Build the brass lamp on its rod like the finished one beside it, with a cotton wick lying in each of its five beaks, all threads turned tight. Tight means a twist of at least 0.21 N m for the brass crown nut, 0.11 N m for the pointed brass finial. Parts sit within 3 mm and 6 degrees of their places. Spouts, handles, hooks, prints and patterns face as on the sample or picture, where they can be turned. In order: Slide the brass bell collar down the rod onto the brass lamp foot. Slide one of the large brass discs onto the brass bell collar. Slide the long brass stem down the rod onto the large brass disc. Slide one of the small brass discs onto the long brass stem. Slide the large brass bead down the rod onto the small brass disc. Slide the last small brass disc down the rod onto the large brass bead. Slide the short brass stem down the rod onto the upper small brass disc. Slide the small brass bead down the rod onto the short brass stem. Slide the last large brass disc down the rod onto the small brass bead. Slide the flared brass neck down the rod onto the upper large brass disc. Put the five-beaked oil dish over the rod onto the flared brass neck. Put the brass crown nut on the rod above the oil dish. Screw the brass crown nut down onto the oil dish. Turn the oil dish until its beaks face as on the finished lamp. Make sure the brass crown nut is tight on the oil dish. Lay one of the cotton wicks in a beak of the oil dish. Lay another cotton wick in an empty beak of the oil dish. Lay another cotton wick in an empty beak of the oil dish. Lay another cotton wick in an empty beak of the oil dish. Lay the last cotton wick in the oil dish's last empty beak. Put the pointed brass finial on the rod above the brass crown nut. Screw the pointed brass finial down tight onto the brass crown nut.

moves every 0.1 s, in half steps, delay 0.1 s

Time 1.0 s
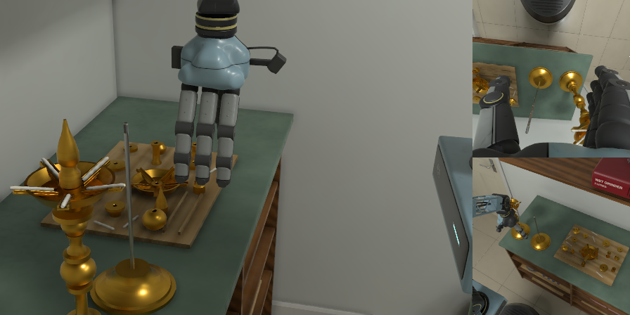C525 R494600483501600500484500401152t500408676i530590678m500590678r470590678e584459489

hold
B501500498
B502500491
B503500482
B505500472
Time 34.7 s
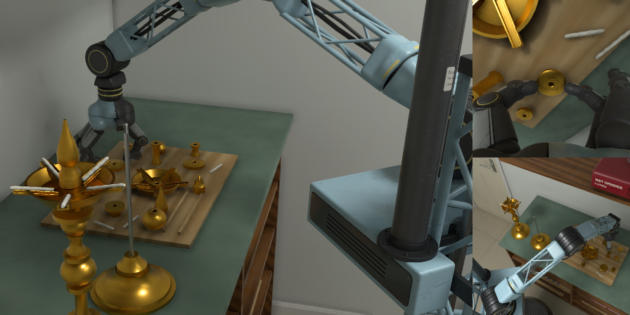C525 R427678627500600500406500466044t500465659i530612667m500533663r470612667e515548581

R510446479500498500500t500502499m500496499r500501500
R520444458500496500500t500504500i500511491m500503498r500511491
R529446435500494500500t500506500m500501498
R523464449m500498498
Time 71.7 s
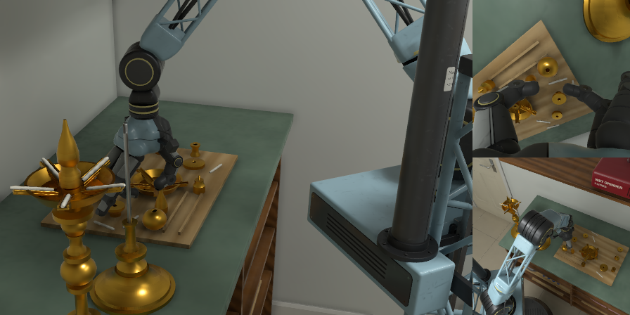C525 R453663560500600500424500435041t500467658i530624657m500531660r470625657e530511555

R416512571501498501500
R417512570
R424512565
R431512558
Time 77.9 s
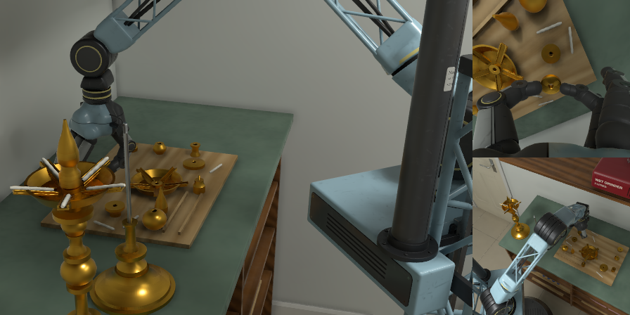C525 R433658573499600501424500434031t500471659i530598675m500525660r470598675e525516558

R559426429
R555424427i500498501r500498501
R546420427
R535418427
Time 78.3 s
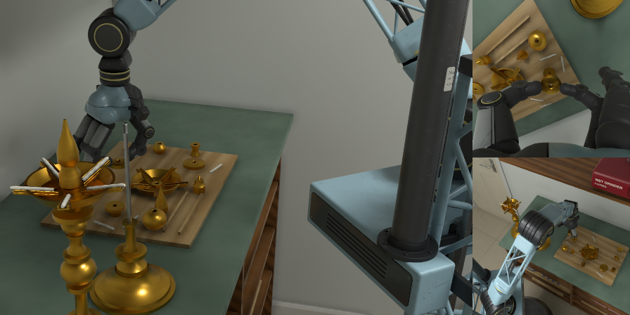C525 R445643558499600501425500434031t500471659i530596675m500525660r470596676e538501547

R527414427
R518410427
R507408427
R495406429
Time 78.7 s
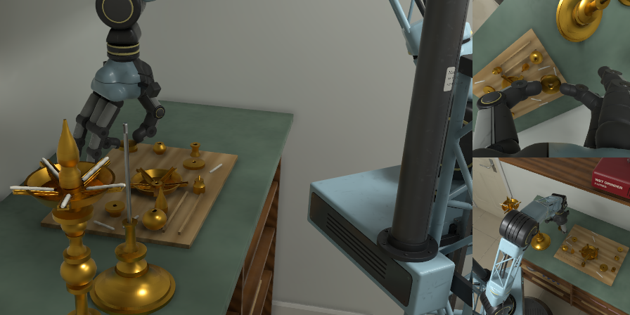C525 R450624543499600501424500435031t500471659i530595676m500525660r470595676e549492537

R485406433
R478408437
R477418444
R477428453
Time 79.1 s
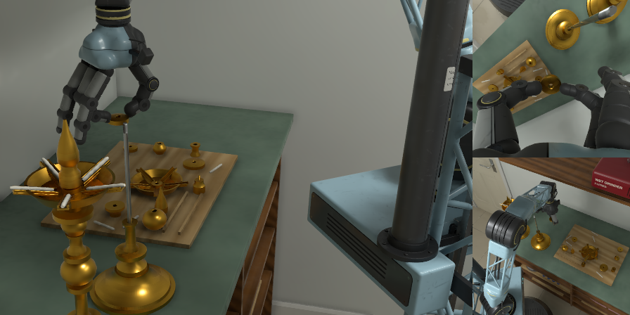C525 R447605529499600501424500434031t500471659i530595676m500525660r470595676e553488530

R479442462
R483454469
R489466477
R493478487
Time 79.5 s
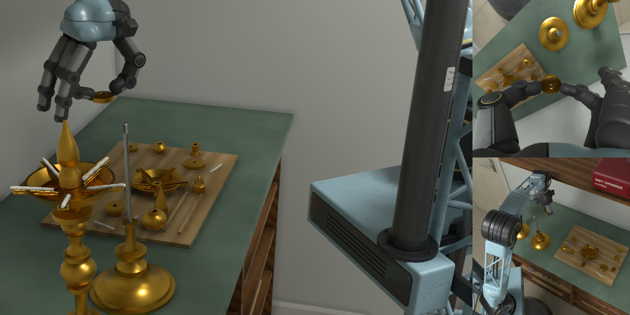C525 R443594521500600500424500434031t500471659i530595676m500525660r470595676e553488527

R496488496
R499496499
hold
R501498499
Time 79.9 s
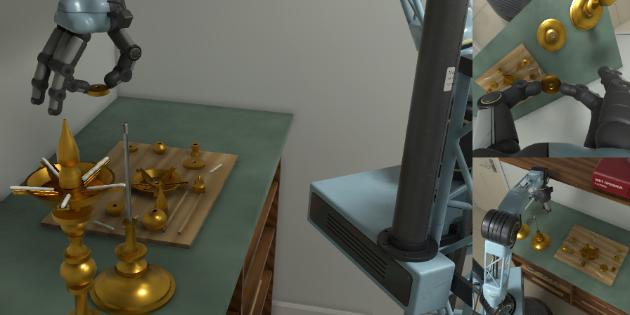C525 R443591520500600500424500434031t500471659i530595676m500525660r470595676e553488527

hold
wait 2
R507500493
R514502483
R524504473
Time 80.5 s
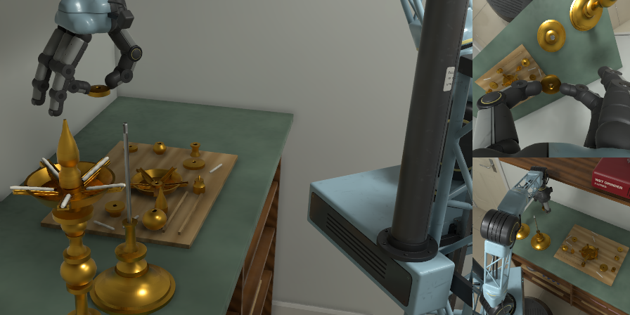C525 R444592518500600500424500434031t500471659i530595676m500525660r470595676e554487526

R527504468
R530506465
R530506465
R530506465499500499500
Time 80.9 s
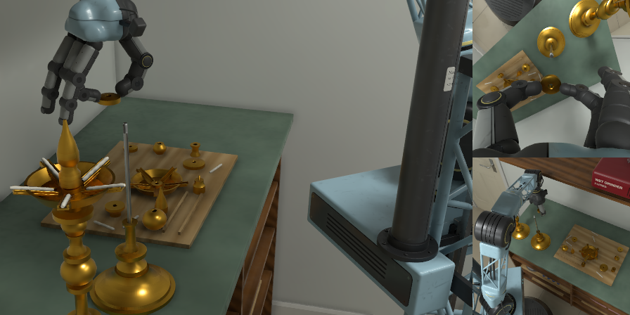C525 R450593511500600500424500434031t500471659i530595676m500525660r470595676e559485523

R530504468
R526506472
R522508476
R513512485
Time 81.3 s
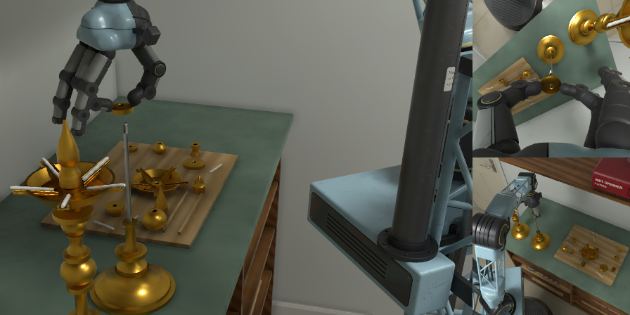C525 R455594505500600500424500435031t500471659i530595676m500525660r470595676e562484521

R507514493
R503516497
R501516499
R500518500
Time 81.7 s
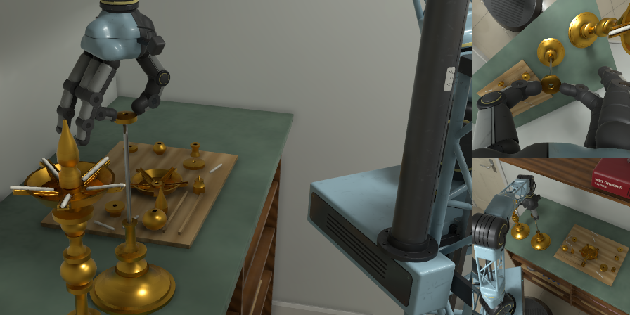C525 R456598504500600500424500435031t500471659i530595676m500525660r470595676e561484520

R500520503
R500524500504500504500
R501526499508500509500
R503524497513500513500
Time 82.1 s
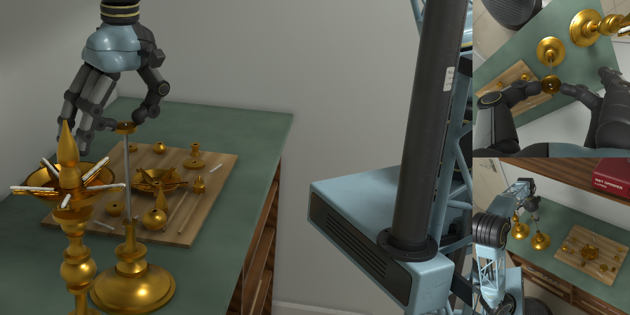C525 R456603504498600503424500435031t500471659i530595676m500525660r470595676e561484520

R503526497515500513500
R501526499515500513500
R501526496515500513500
R503526497515500513500
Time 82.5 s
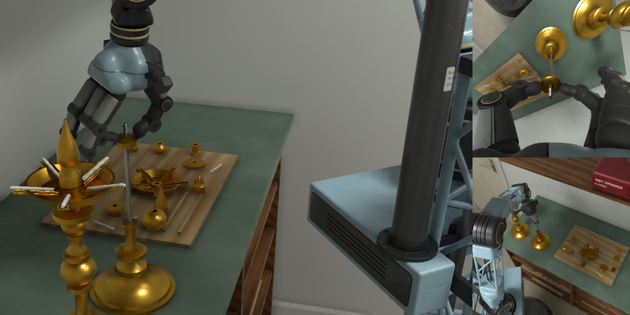C525 R456609504488598514424500435031t500471659i530595676m500525660r470595676e562483516

R503528497515500513500
R501530496515498513500
R501530499517500514500
R501530499517500514500
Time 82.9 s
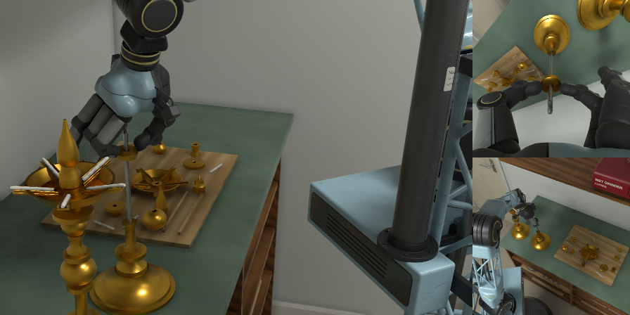C525 R456615504479595525424500435031t500471659i530595676m500525660r470595676e562483513

R501530499515500513500
R501530499514500512500
R501530499514500512500
R501534499510500510500
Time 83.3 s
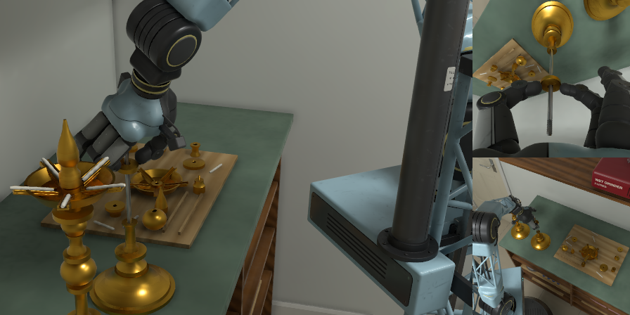C525 R456621504471589534424500435031t500471659i530595676m500525660r470595676e559484509

R501540499508498509500
R501548499
R501554499
R500556500
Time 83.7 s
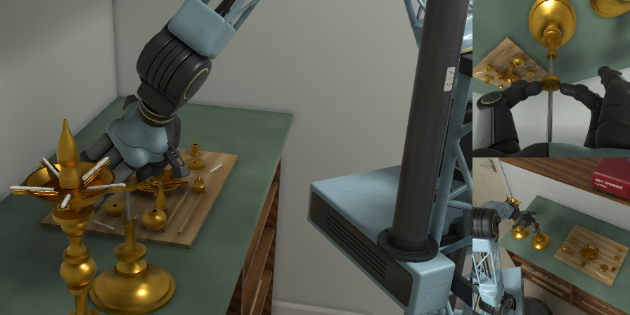C525 R456631504467587537425500434031t500471659i530595676m500525660r470595676e553486508

R500556500
R500554500
R500550500
R500538500
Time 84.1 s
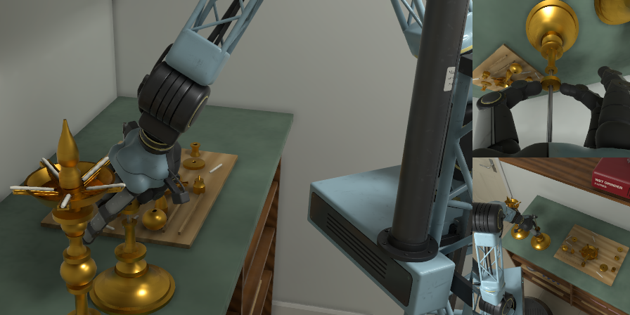C525 R456641504467587537425500434031t500471659i530595676m500525660r470595676e546489507

R501524499
R501514499
R500510500
R500506500
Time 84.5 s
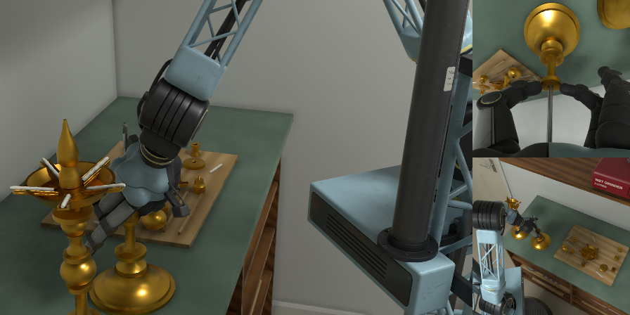C525 R456646504467587537425500434031t500471659i530595676m500525660r470595676e541492506

R501502501
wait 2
Rt500508496m500487495
Rt500501500m500499500
Rt500499500m500501500
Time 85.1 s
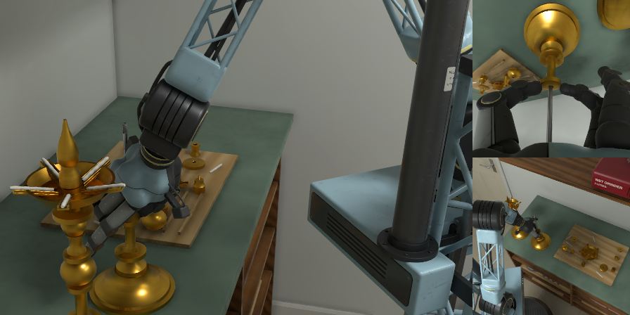C525 R456646503467587537425500434031t500471659i530595676m500525660r470595676e541492506

hold
Rt500498500m500502500
Rt500498500m500502500
Rt500494500i500502499m500506500r500502499
Rt500492500i500514492m500509500r500515492
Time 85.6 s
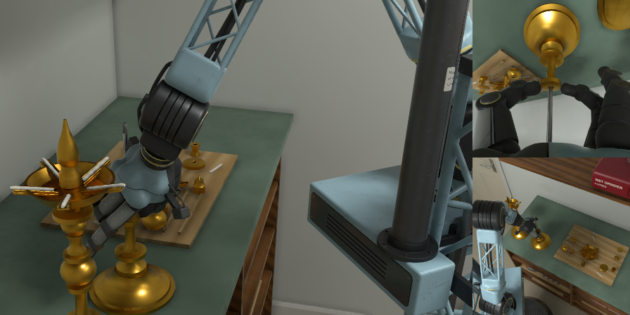C525 R457646504467587537425500434036t500469658i530595676m500528660r470595676e540492506

Rt500490505i500520489m500510505r500517491
Rt500492508i500518490m500509509r500516490
Ri500513491r500515489
Ri500511491r500513490
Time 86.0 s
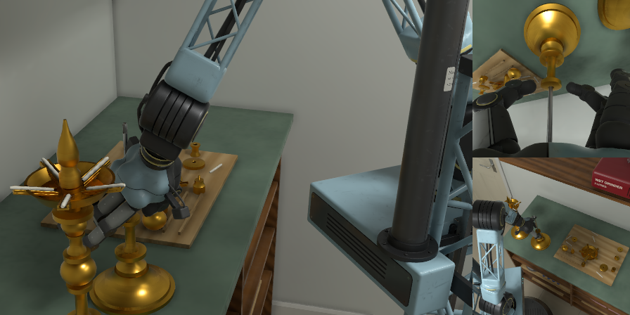C525 R457646504467587537425500434056t500460664i530614665m500539667r470612666e540492506

Rt500498502
Rt500498501i500506495r500505496
Rt500500499
hold
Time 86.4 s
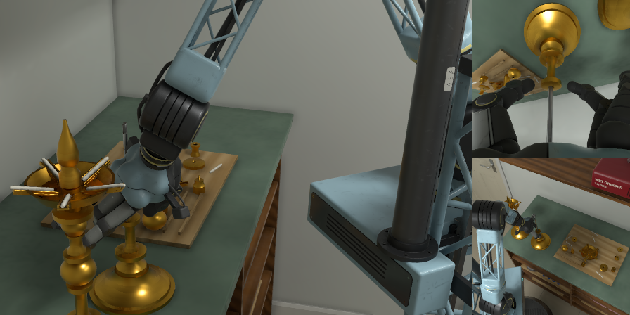C525 R457646504467587537425500434061t500457668i530624657m500540669r470624658e541492506

Rt500501499
hold
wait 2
R504498496497502497500
R509496492494502494500
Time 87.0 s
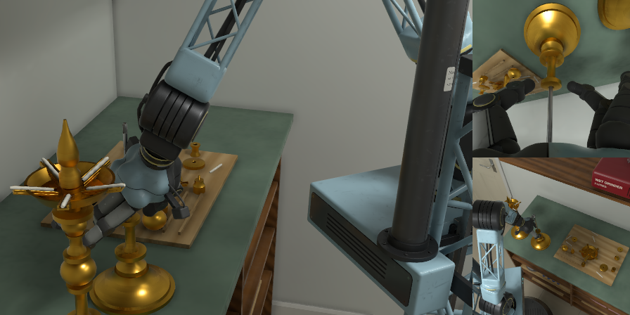C525 R457646504467587537425500434060t500458667i530624657m500540669r470624657e541492506

R516492485486500488500
R526490475479498481500
R536486476475496477500e528488537
R544488482473492476500e532486536
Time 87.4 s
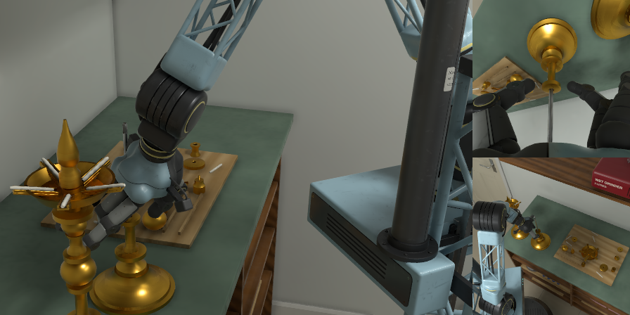C525 R461645499477593528425501434060t500458667i530624657m500540669r470624657e545490512

R552492499475486477500e535486533
R560496522479478478500e541484527
R566502542486472483500e544484522
R567504558490468487500e545484526
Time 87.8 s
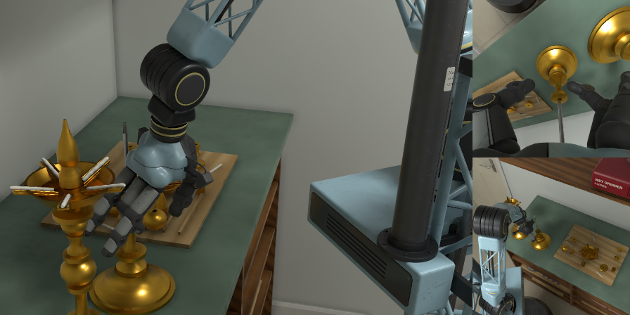C525 R473643501489599511434501425060t500458667i530624657m500540669r470624657e553487517

R567508569493468490500
R565508570494468491500
R564510569496468493500
R565508567497468491500
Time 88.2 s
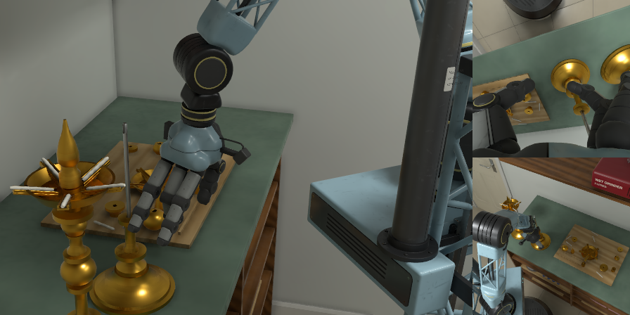C525 R487645514494600504454501411059t500458667i530624657m500540669r470624657e562484524

R563508567497468491500
R550514569496468493500
R532522570497466494500
R500534569499464496500
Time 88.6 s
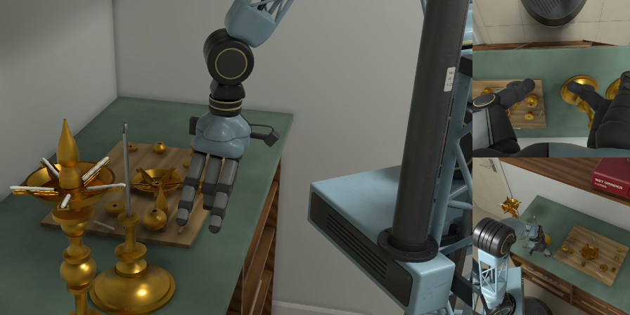C525 R499647529498600500477500403059t500458667i530624657m500540669r470624657e567484533

R469544566500464497500
R443544559501464499500
R426538553501464499500
R414530544503464500500
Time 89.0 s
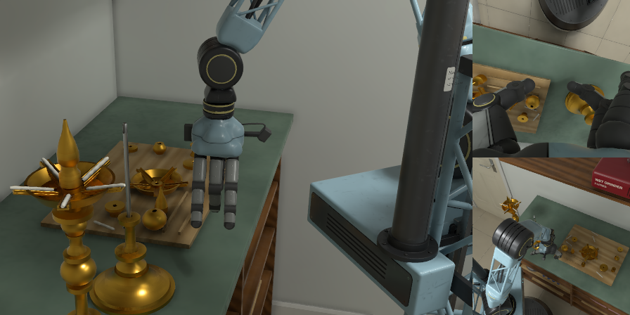C525 R493655541500600499500499400059t500458667i530624657m500540669r470624657e558491545

R410526543501464501500
R412522538501466501500
R420520536501470501500
R433516529501474501500
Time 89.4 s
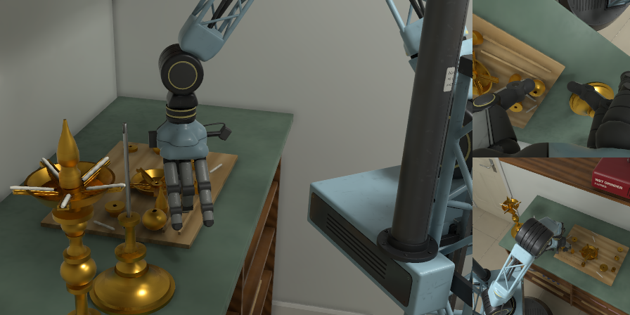C525 R472662551501600499529499404059t500458667i530624657m500540669r470624657e544504560

R449512522501480501500
R467508515501486501500
R480504508501492501500
R491502503
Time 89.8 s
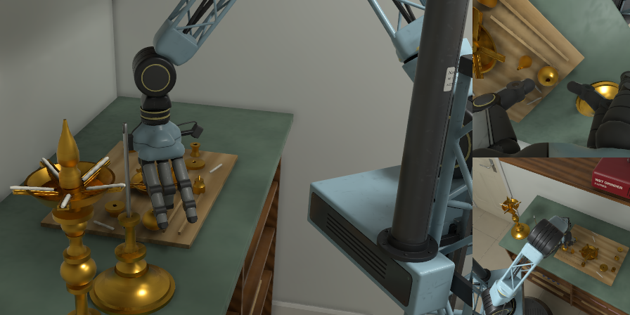C525 R463664555501600500542499409059t500458667i530624657m500540669r470624657e539510565

R496500501
hold
hold
hold
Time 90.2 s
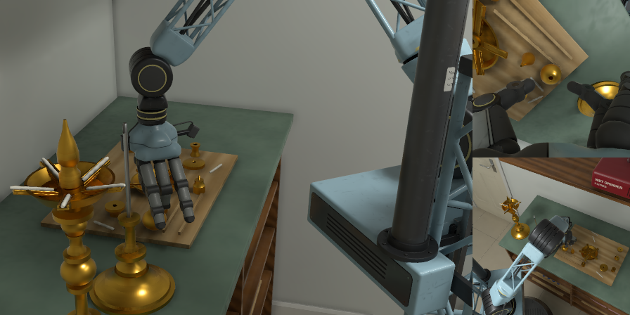C525 R461664555501600500543500410059t500458667i530624657m500540669r470624657e539510565

R500510500
R499520501
R499536501
R499544501
R499548501
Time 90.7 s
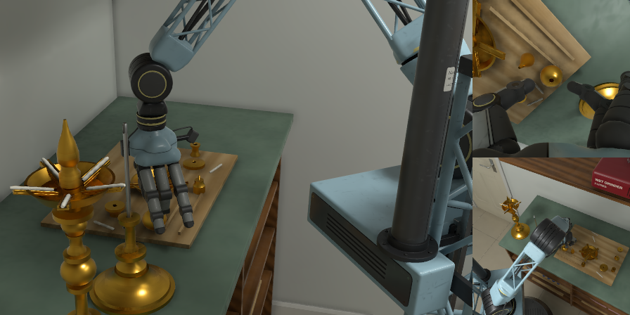C525 R461670556501600500543500410059t500458667i530624657m500540669r470624657e535514566

R499544501
R500532500500498503500
R501520499
R503510500
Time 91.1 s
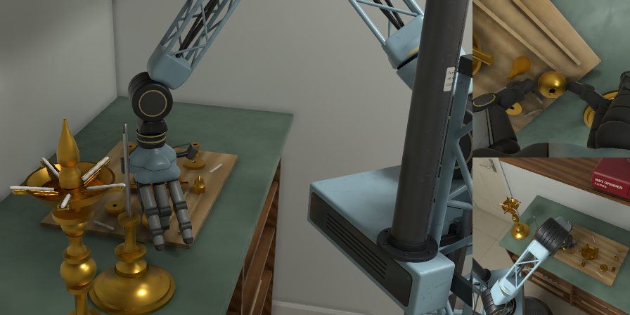C525 R461678556500600500543500410059t500458667i530624657m500540669r470624657e531518567

R500506500
hold
hold
R500500500
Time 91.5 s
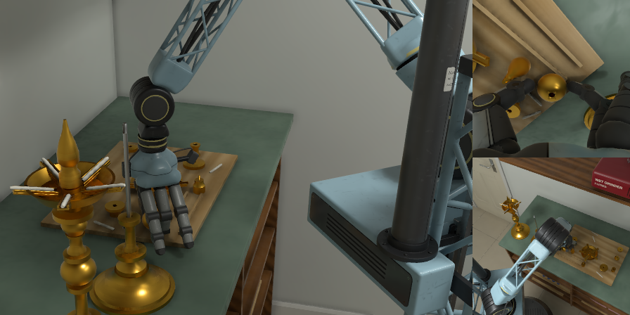C525 R461679556499600500543500410059t500458667i530624657m500540669r470624657e530518567

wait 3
Rt500503495m500497495
Rt500506491m500493491
Rt500509492m500491492
Rt500509495m500501500
Rt500504502m500496500
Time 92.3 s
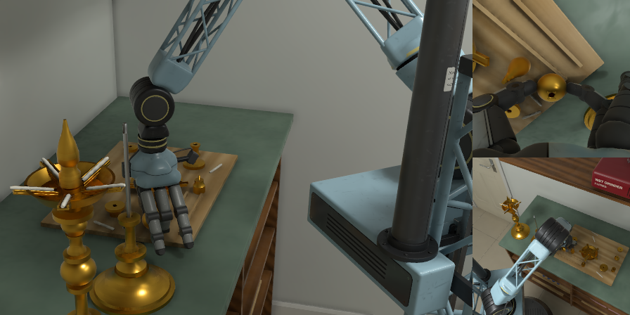C525 R461680556499600500543500410050t500463660i530624657m500536662r470624657e530518567

Rt500504505i500495504m500485496r500495505
Rt500508503i500493506m500474490r500493506
Rt500513499i500492506m500474489r500493506
Rt500515495i500492506m500476487r500492506
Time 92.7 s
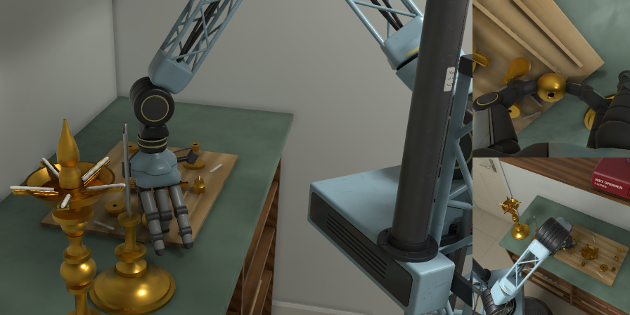C525 R461680555499600500543500410047t500463664i530619661m500533662r470619662e530518567

Rt500517491i500492506m500478488r500492506
Ri500492505m500479489r500492506
Ri500492505r500492505
Rt500516493i500492505r500492505
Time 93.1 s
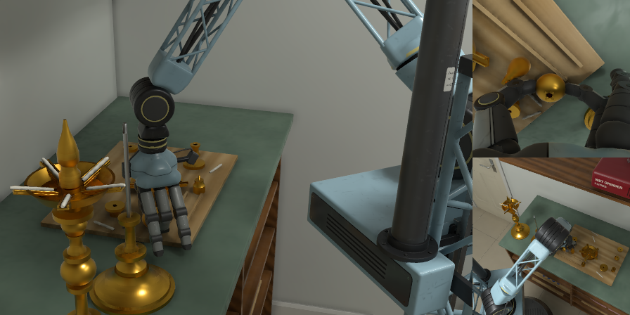C525 R461680556500600500543500410046t500463663i530610668m500533661r470611668e530518567

Rt500515494i500492505
Ri500492505r500494503
R501494499i500491504
hold
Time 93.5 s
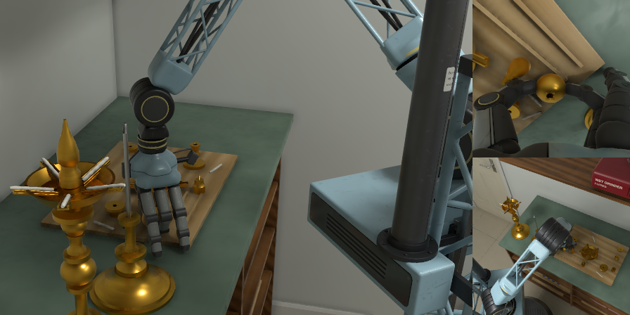C525 R461680556500600500543500410046t500463662i530600674m500533661r470602673e530518567

Ri500496502m500479491r500496502
Rr500495502
hold
hold
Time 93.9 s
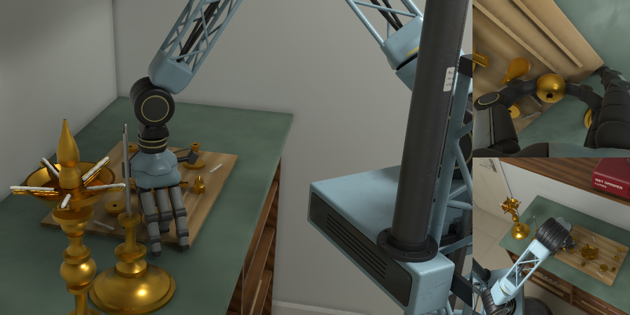C525 R461680556499600500543500410046t500463662i530595676m500533661r470596676e530518567

R500492500
R500486500
R501474501
R501462501500502500500
R500440497500506500500
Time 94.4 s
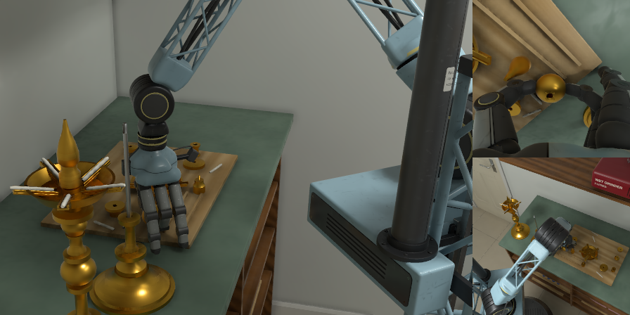C525 R461677555500600500543500410046t500463662i530595676m500533661r470595676e531517567

R499422490500514500500
R497406486500524500500
R499400482499532499500t500516493i500499500m500479492r500499500
R496396479499536499500
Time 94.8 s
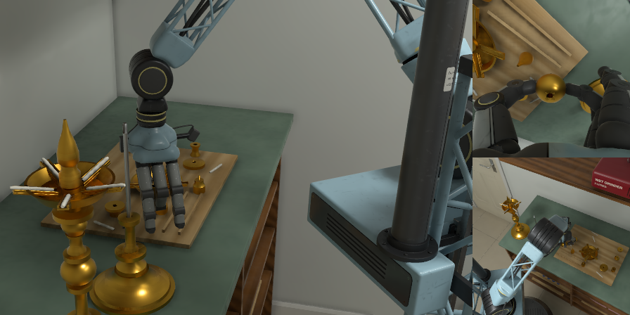C525 R461660554499600500531500405046t500463662i530595676m500533661r470595676e542505560

R495394477499536499500
R496392476500536500500
R498394477501536499500e539454440
R496394476499536499500e536460443
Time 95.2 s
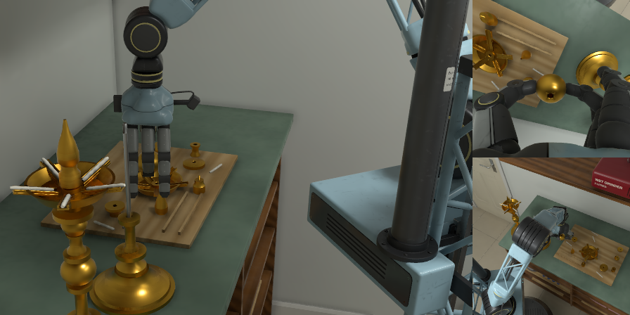C525 R460641549499600500508500400046t500464661i530594676m500533661r470594676e549497552

R495394477499536499500
R496396482499538499500
R496396479500538500500
R495400474500536500500
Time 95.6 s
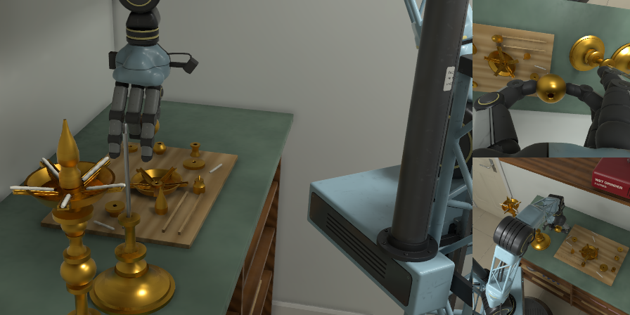C525 R459619545500600500481500402046t500464661i530594676m500533661r470594676e558489540

R495406469499534499500
R493418462499536499500
R489430452500536500500
R488444439500536500500
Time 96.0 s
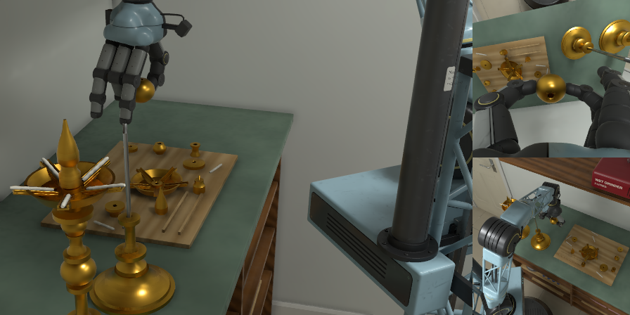C525 R458598537500600500452500412046t500464661i530594676m500533661r470594676e565484529

R488456433499536499500
R487472432499532499500m500479492
R487484435500528500500
R490492443500522500500
